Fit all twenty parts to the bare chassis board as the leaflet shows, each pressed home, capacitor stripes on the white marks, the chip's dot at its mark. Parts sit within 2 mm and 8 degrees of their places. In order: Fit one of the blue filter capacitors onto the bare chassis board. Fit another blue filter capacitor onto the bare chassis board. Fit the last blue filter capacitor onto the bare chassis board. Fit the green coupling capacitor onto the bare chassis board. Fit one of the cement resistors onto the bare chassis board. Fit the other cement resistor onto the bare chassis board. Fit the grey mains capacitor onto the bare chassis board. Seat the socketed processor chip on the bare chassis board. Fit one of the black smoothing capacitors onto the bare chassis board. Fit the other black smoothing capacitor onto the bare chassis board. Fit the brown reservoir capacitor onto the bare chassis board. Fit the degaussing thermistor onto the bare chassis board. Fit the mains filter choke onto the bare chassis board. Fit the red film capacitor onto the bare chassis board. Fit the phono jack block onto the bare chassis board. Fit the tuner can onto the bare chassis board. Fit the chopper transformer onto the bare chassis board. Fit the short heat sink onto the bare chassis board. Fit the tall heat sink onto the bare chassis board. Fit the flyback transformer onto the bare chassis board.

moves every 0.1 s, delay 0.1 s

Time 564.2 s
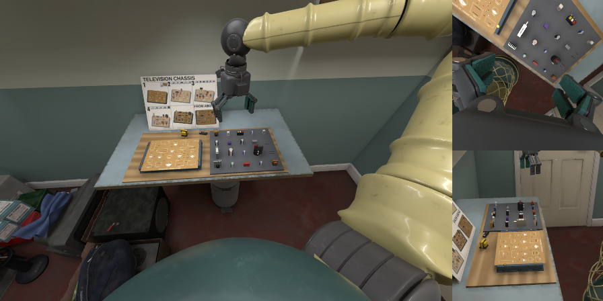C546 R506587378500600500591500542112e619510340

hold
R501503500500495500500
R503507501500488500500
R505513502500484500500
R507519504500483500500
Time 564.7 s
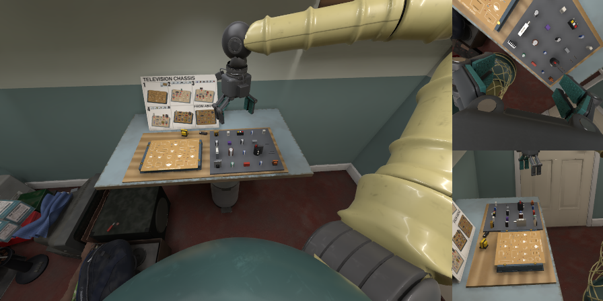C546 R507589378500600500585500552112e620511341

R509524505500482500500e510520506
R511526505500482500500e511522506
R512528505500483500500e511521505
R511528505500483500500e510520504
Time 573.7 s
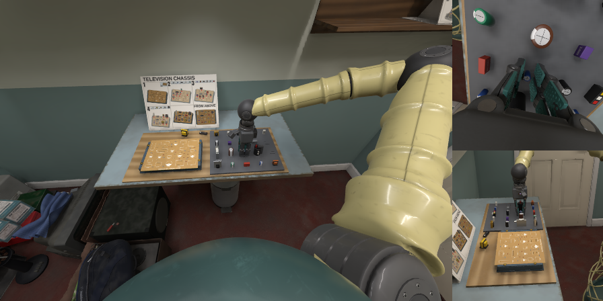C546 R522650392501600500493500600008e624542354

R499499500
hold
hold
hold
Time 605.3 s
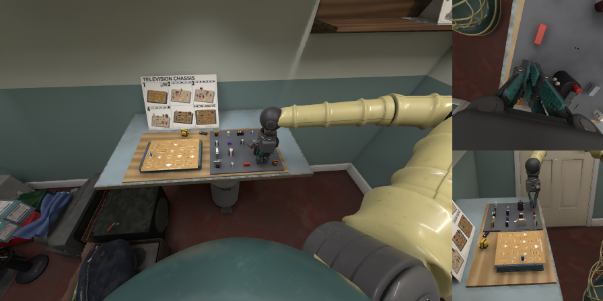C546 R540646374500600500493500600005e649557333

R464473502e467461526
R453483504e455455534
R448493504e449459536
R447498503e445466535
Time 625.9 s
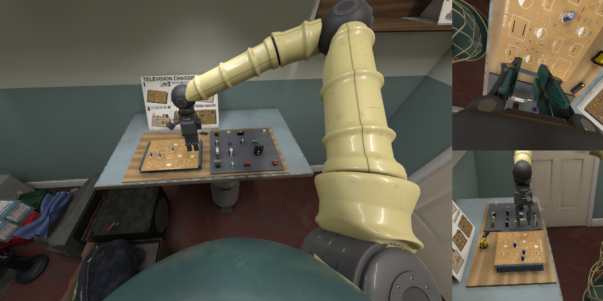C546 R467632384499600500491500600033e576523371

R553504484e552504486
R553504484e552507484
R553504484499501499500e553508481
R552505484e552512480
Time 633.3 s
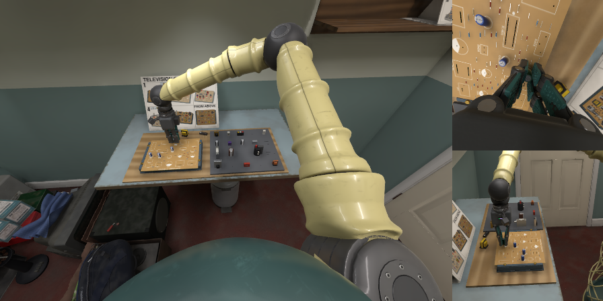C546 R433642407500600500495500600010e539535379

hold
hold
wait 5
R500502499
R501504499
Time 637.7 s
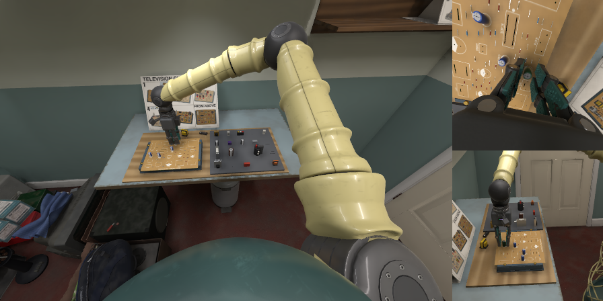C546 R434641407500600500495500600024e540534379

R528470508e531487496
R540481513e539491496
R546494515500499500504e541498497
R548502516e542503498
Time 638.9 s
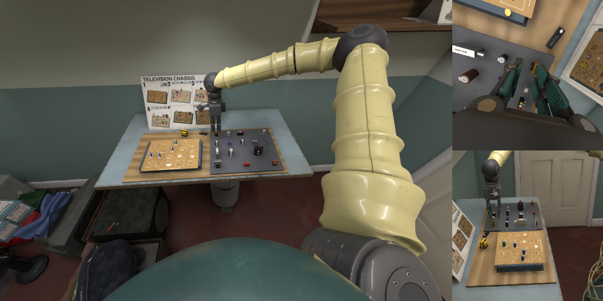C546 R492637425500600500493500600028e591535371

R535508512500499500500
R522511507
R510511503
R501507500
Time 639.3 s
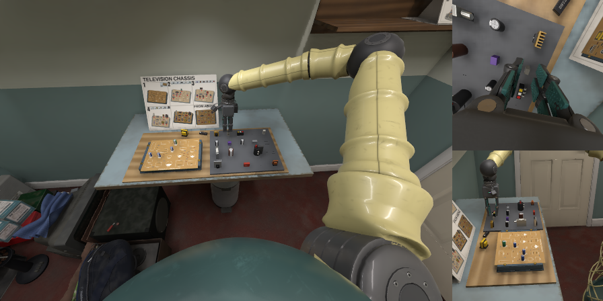C546 R502641428499600500492500600028e597538369

hold
hold
R500499500
hold
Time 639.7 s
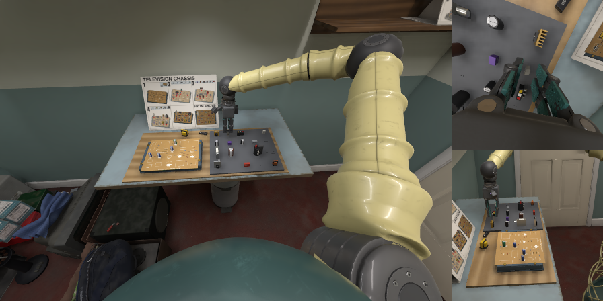C546 R502642428500600500492500600027e597539370

hold
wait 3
R501510500500500500496
R503519500500499500500
R503521500e499511504
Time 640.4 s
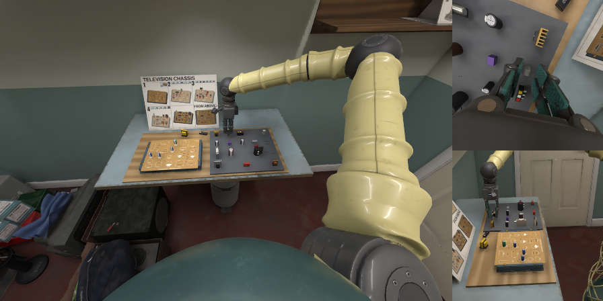C546 R503646428500600500492500600023e597540370

R501516500e499509503
R500508499e499505502
hold
hold
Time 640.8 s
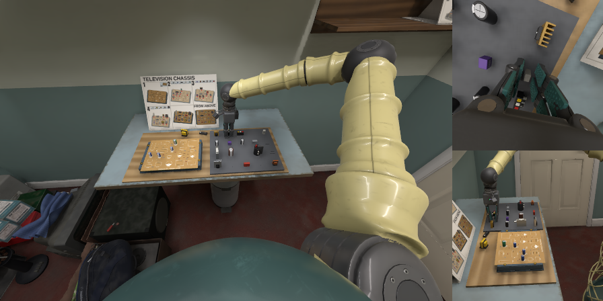C546 R503650428500600500491500600024e597542371

R500500499500500500476
R500500500
hold
hold
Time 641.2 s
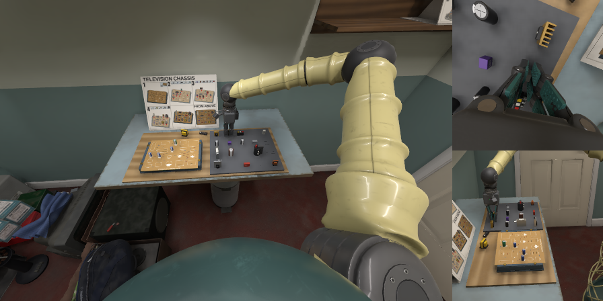C546 R503650428500600500491500600009e597542371

hold
R499498499
R499496499
R500494500
R500493500
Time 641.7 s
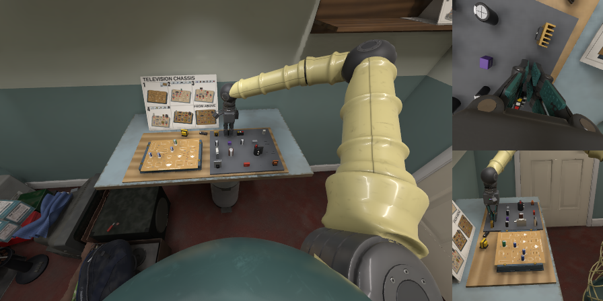C546 R503649428500600500491500600009e597542371

R500495500
hold
hold
R495487497
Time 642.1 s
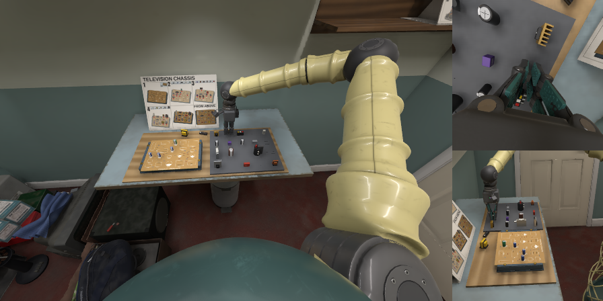C546 R503648428500600500491500600009e597541370

R489477493
R475475484e489487500
R462482475500500499500e479488504
R454490471e470488507
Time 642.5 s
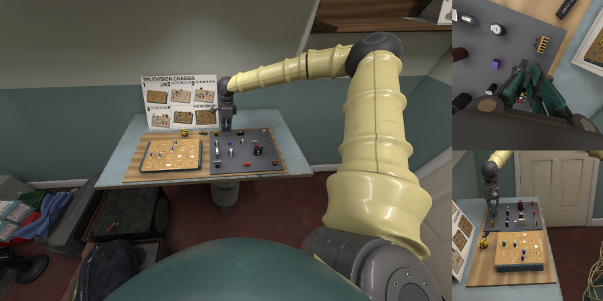C546 R498640425499600500492500600009e595537370

R452496470e466488508
R452499470e465491508
R452499470e464493508
R452500470e462493507
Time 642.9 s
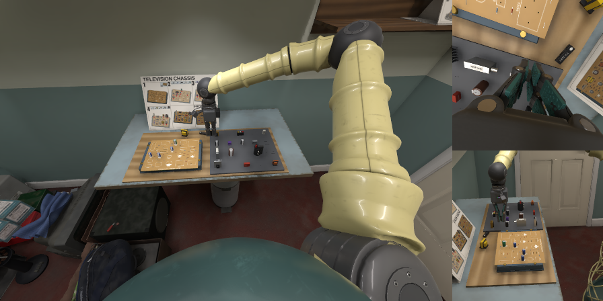C546 R478638413500600500492500600009e581532373

R452499470e460493506
R452499470e459494504
R453500470e458495503
R453500470e458496502
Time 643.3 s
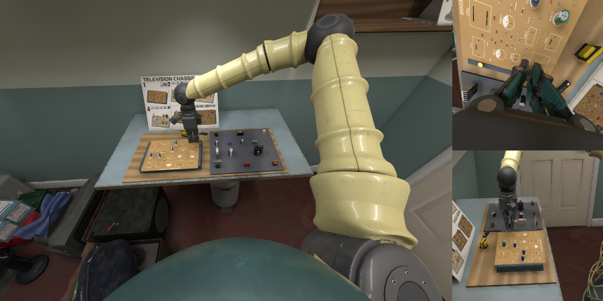C546 R457638400500600500492500600009e563529376

R453499471500501501500e457496501
R456501473e459498500
R462504476e464502500
R477510484
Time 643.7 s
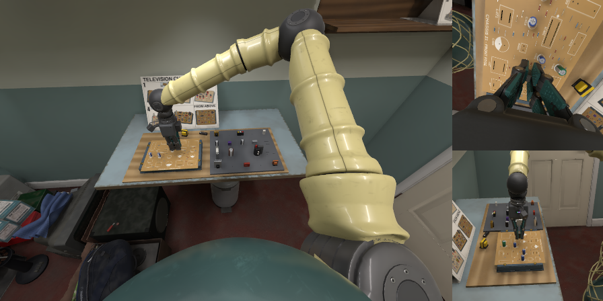C546 R437638388500600500493500600009e545527377

R490512494
R498508499
R500503500500500500500
hold
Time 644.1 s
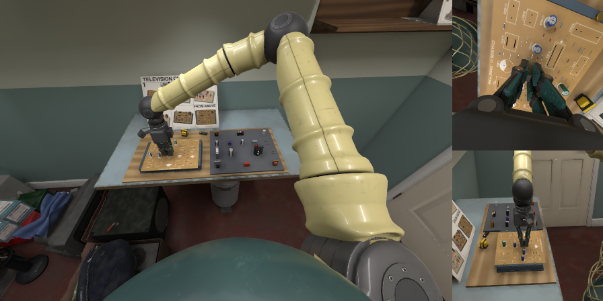C546 R430642384500600500493500600009e537529377

hold
hold
hold
hold
hold
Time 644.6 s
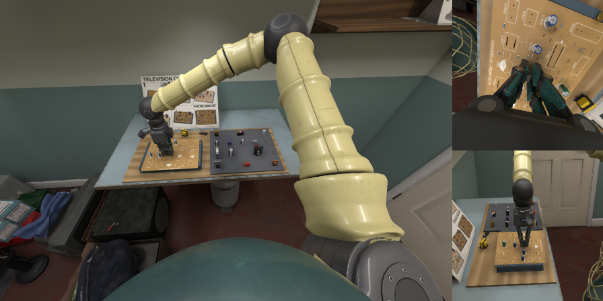C546 R430642384500600500493500600009e537529377

hold
R500502499
R500504499
R500506500
R500506500
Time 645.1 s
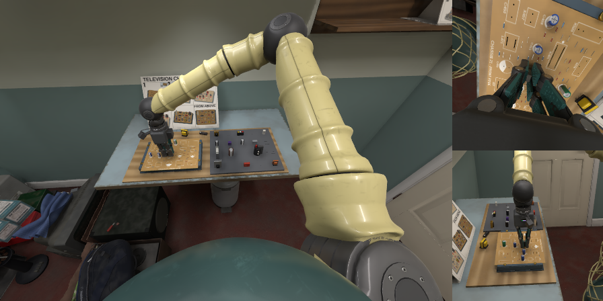C546 R430643384500600500493500600009e537529377

R500505500
R500505499
hold
hold
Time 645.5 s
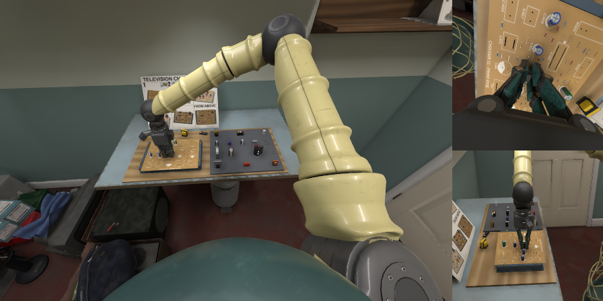C546 R430645384500600500493500600009e536530377

R500505500
R500508500
R500511500
R500512500
R500512500
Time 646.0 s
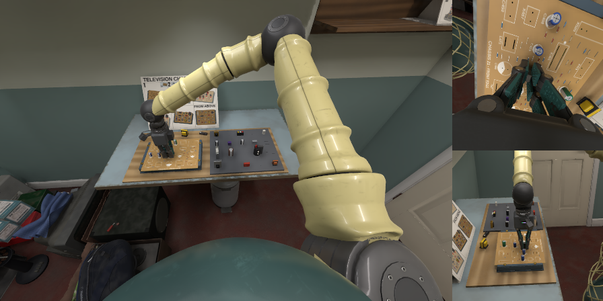C546 R430645384500600500493500600009e536530378

hold
R500508500e501506502
R500503500
R500500500
R500497500
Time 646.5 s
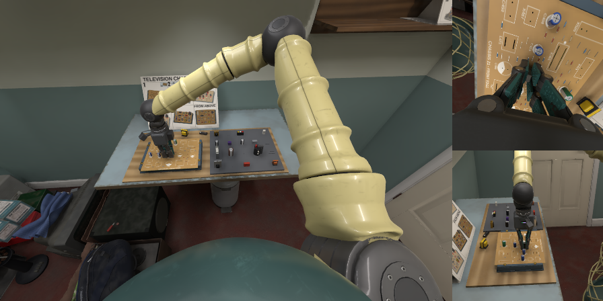C546 R430645384500600500493500600009e537531378

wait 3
R500498500
hold
hold
R500498500500500500511
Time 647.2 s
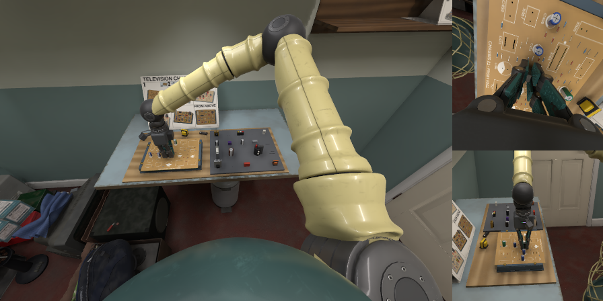C546 R430645384500600500493500600009e537530377

hold
hold
hold
hold
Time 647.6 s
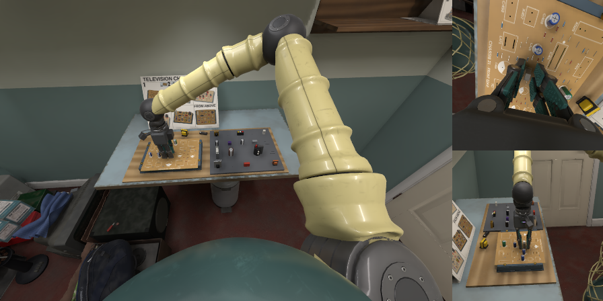C546 R430644384500600500493500600020e537530377

hold
hold
R500488499
R503476500
R515468505e523487496
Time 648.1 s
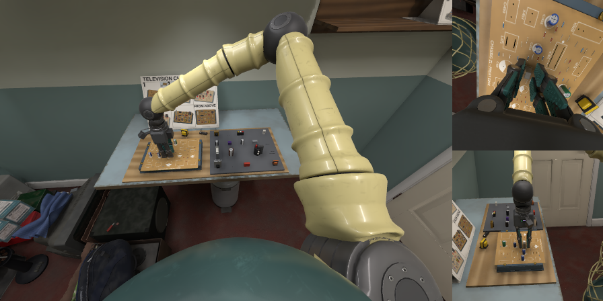C546 R431641384500600500493500600020e537529377

R529469511e536489497
R541480517e544493497
R546492519500500500508e546498497
R548500519e546504498
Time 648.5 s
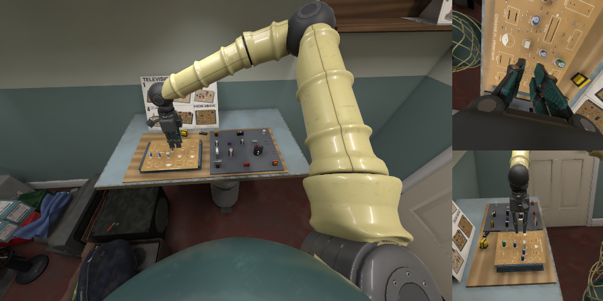C546 R444631389499600500493500600021e551524375

R548502520e545505497
R549503520e544506495
R549504519e543507494
R548503519e541508493
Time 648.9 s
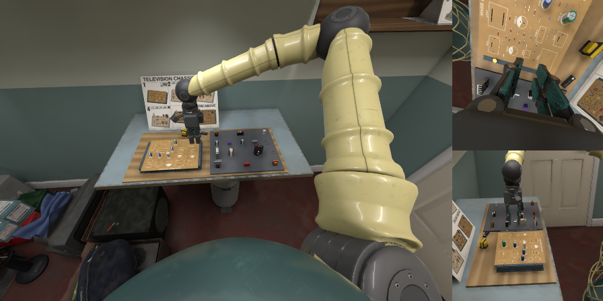C546 R468632399499600500493500600028e576527373

R548503520e541508491
R548503520e541509490
R549503519e540510489
R548503519e539511488
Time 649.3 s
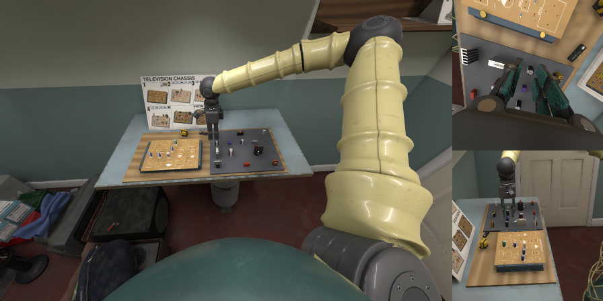C546 R489634407499600500493500600028e595531368

R548503520e537511487
R548502520e536511486
R548502519e534512485
R548503519e533513485
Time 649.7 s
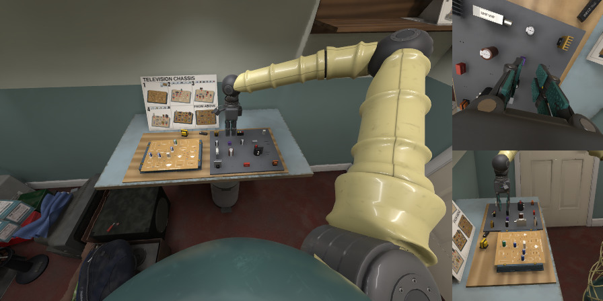C546 R508635414499600500493500600028e607535363

R548503520e531514485
R548503520e529513485
R548503519e528514484
R548502519e526513484
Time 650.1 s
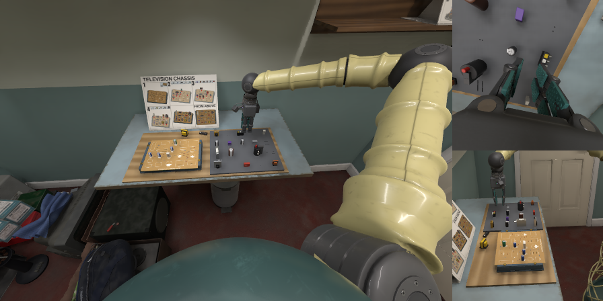C546 R529636423499600500493500600028e621541356

R547503519e523512485
R543504518e519512488
R536506515e516513490
R523509509e508508495
